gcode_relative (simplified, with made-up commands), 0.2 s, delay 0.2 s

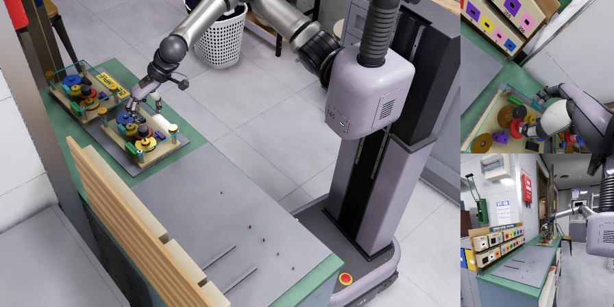R 533 -318 146, 0 0 -100, 99 -15 0, 50, tips 13 8 105, 20 71 106, 5 71 106, -8 34 54. Base. Camera 845 648 1054, -35 -58 -74, -85 52 0

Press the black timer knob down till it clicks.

G91 G1 X-11.4 Y3.6 Z4.6 A0.0 B0.0 C0.0 S50.8
M100 (ring) 0.0 -0.2 1.0
